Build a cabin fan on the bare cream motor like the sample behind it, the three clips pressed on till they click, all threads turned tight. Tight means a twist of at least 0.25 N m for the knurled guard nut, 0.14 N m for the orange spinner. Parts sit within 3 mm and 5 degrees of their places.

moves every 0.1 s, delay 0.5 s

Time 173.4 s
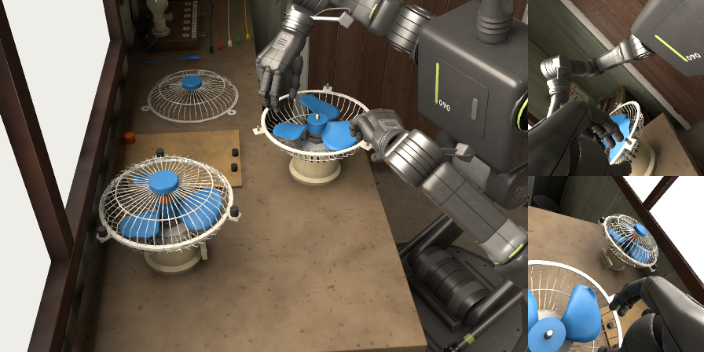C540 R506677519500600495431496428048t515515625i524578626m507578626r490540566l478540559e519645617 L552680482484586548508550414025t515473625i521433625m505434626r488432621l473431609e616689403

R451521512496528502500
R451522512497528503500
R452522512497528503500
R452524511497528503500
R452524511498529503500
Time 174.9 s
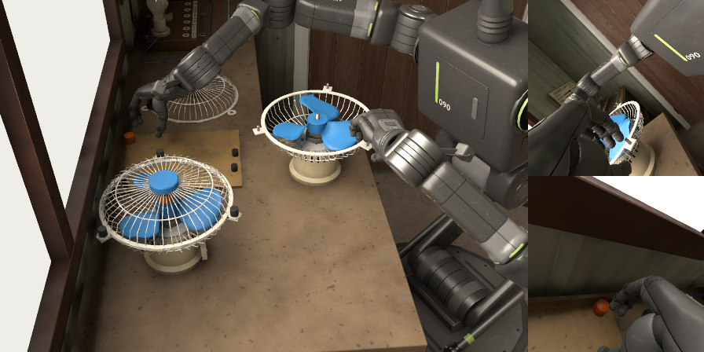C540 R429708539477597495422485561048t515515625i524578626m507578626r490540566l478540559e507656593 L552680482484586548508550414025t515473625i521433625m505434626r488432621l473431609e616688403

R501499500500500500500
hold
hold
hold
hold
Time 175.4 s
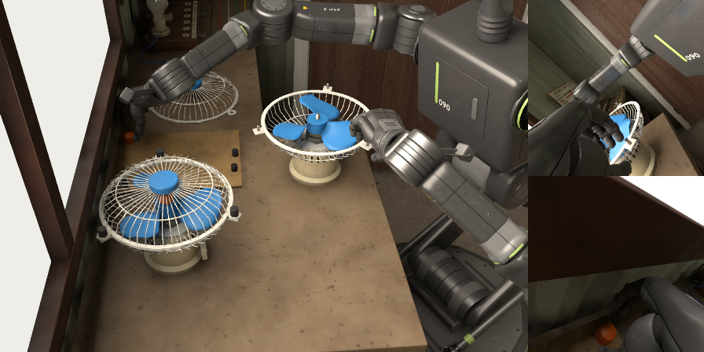C540 R419710540474597499433483572048t515515625i524578626m507578626r490540566l478540559e505660579 L552680482483586548508550414025t515473625i521433625m505434626r488432621l473431609e616688403

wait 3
R500498501t500501499i500498499m500499499
R499499503t500506499i500496499m499496499l501500500
R500504503t500503500i500497500m500497500
R501510502t500503500m500498500
R501512500t501509499i499495500m500496499r500500498l500500499
R501510500t500502500i500498500m500499500r500500501l500499500
R501505500t500499500i500500499r500500501
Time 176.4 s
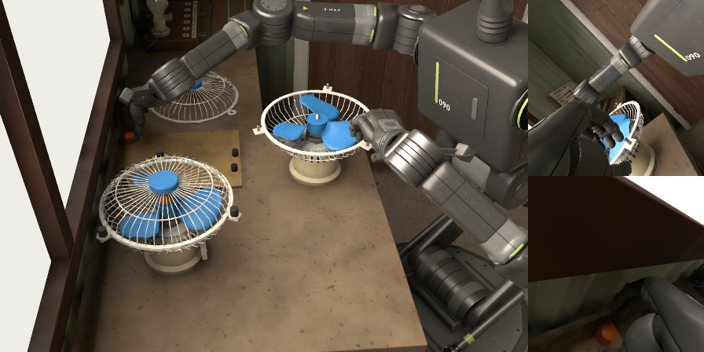C540 R419710540474597499433483572047t515516625i524577626m507578626r490540566l478540559e505660579 L552680482484586548508550414025t515473625i521433625m505434626r488432621l473431609e616688403

Ri500502500
hold
Rt500497500
Rt500497501
Rt500503501i500495500m500495500
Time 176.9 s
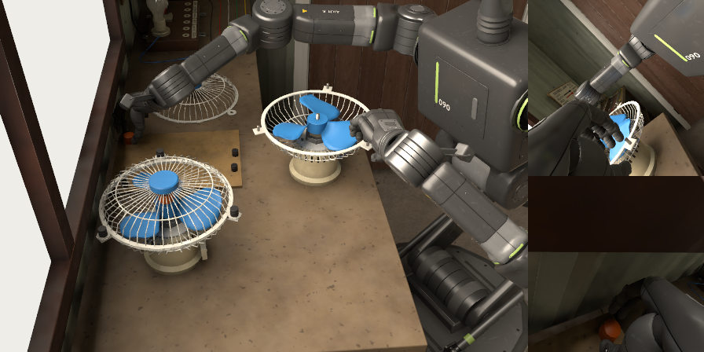C540 R419715541475597499433483572033t516524624i523572625m506573625r490540565l479539559e505663579 L552680482484586548508550414025t515473625i521433625m505434626r488432621l473431609e616688403

hold
R501500500t500505500i500495500m500495500
Rt500506500i500495500m500495500
Rt500506500i500495500m500495500
Rt500505500i500495500m500495500
Rt500501500i500495500m500499500
Rt500505498i500498499m500498499
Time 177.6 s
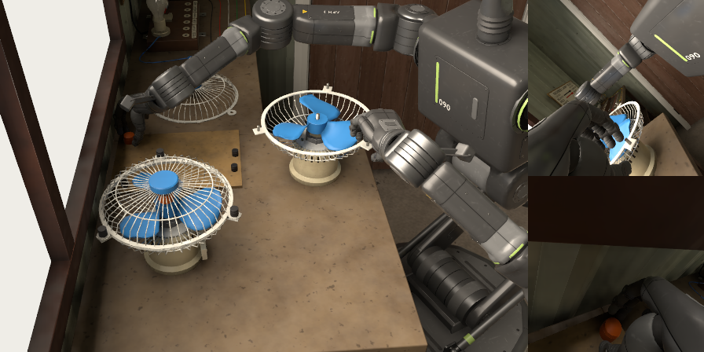C540 R419715541475597499433483572033t515522625i523570625m506570625r490540566l479539559e505663579 L552680482483586548508550414025t515473625i521433625m505434626r488432621l473431609e616688403

Rt500512497i500496499m500495498r500500498l500501499
Rt501518495i499494498m499492497r500500497l501500497
R501496501t501518495i499492498
R502491501500499500500t501518495m499491497r500500497l501501497
R507482499500493500500i499491497r500500497l501500497e502486513
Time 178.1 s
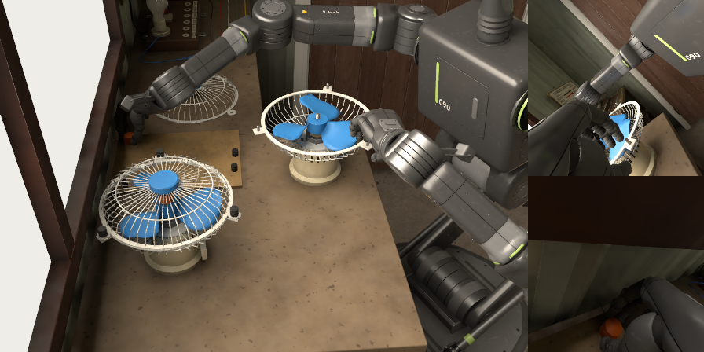C540 R419715541475597499433483572023t516527625i524564626m507565626r490540566l479539559e505663579 L552680482484586548508550414025t515473625i521433625m505434626r488432621l473431609e616688403

R517474497500483500500t502517495e505482533
R528468495499473500500r500500497l500500498e509481550
R537467494499467500500e513486556
R542467492500463500500e518489557
R545468490500462500500r499501497l500501498e519493551
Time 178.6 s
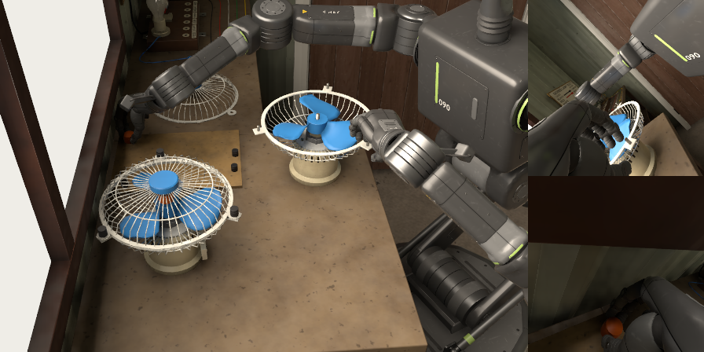C540 R419715541475597499433483572020t515529624i524564625m506565625r490540563l479539556e505663580 L552680482484586548508550414025t515473625i521433625m505434626r488432621l473431609e616688403

R545470490500462500500e520495545
R546472490500462500500
R546472490499462500500
R546473489499462499500r500502499l500501499
R546474489500462499500
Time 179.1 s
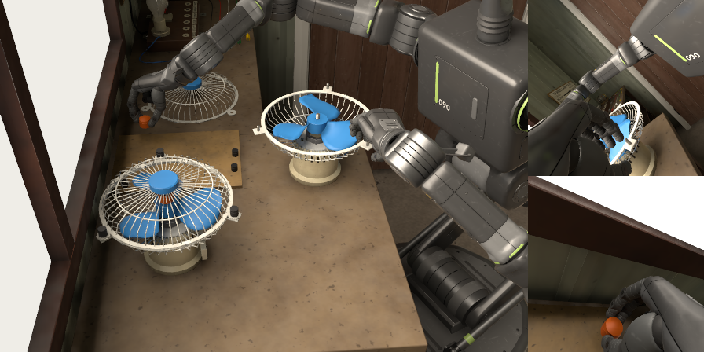C540 R433701538477597488408483536020t515529624i524563625m506564625r491540559l479540553e510654602 L552680482483586548508550414025t515473625i521433625m505434626r488432621l473431609e616688403

R547475488500462500500
R548475487500461500500
R547476487500462499500
R548476487500461499500e499497500
R549478487499461499500e497496496
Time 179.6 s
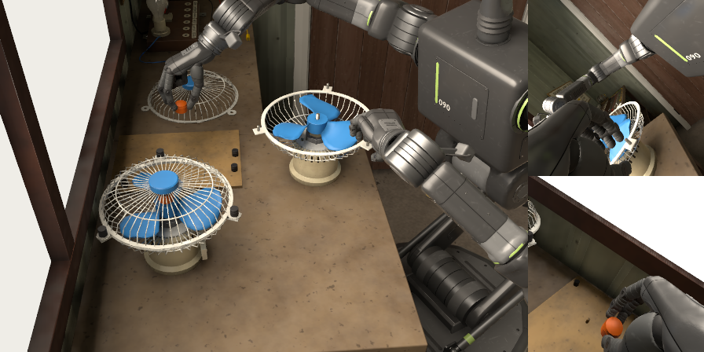C540 R456687533489597476405483473020t515529624i524563625m506564625r490541557l479541551e520654621 L552680482484586548508550414025t515473625i521433625m505434626r488432621l473431609e616688403

R549478487499462499500e493496491
R550481487500462499500e489496486
R550482486500462499500e487495481
R551483485500461499500e486493477
R552486485500461499500e485493474
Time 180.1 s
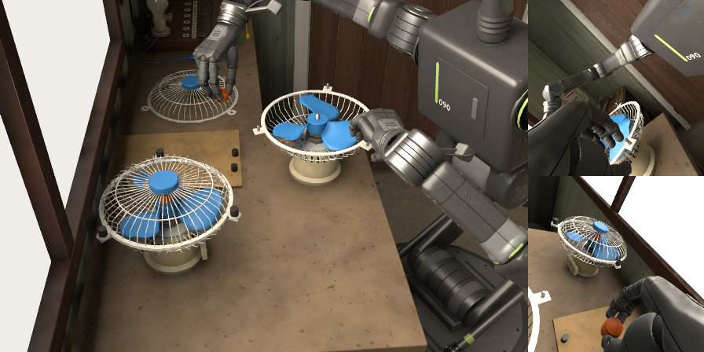C540 R479676527506597476441484421020t515529624i524563625m506564625r490543556l478542551e523654626 L552680482484586548508550414025t515473625i521433625m505434626r488432621l473431609e616688403

R552488485500462500500
R550495486500464499500
R545502487500467499500
R533513491500470499500
R517523495500473499500e489508475
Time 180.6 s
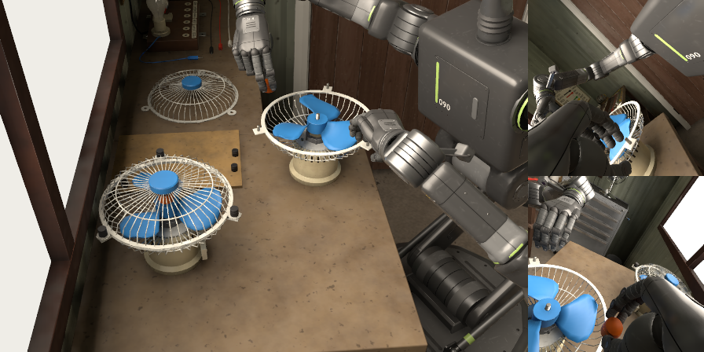C540 R504667521520597484501484401020t515529624i524563625m506564625r490543556l478542551e519652619 L552680482484586548508550414025t515473625i521433625m505434626r488432621l473431609e616688403

R505527498500479499500
R499523500500486500500t503517495i498492498
R498514501500492500500
hold
hold
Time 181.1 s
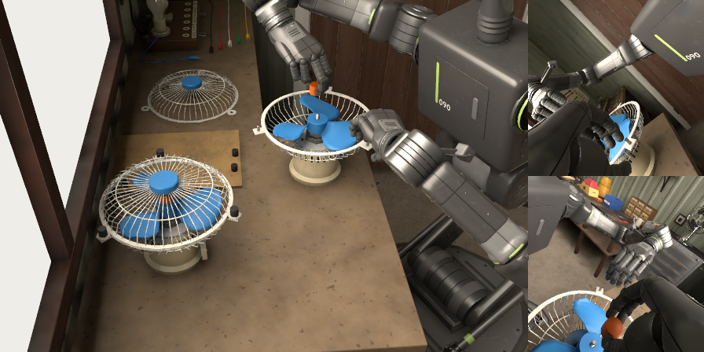C540 R527667515525597498556484419020t515529624i524563625m506564625r490543556l478542551e511651604 L552680482484586548508550414025t515473625i521433625m505434626r488432621l473431609e616688403

hold
hold
R500502501
R500504501501500500500
R501505501502500500500
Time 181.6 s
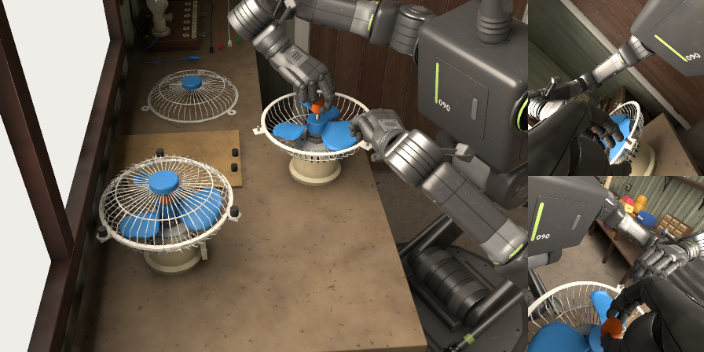C540 R527677514526597504573483434020t516529624i523564625m506564625r490543556l478542551e509655598 L552680482484586548508550414025t515473625i521433625m505434626r488432621l473431609e616688403

R501503501
R501502501
R501501500
R501501500
R501502500
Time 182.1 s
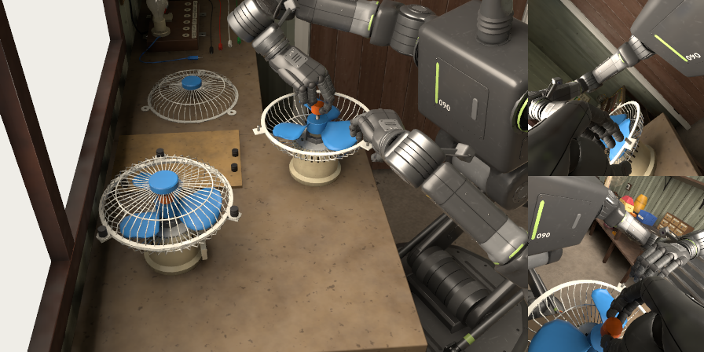C540 R527678515526597505573484434020t516529624i523564625m506564625r490543556l478542551e509655599 L552680482484586548508550414025t515473625i521433625m505434626r488432621l473431609e616688403

R501503501
R501503501
R501503500
R501502500t501517495i498491497m501492497
hold
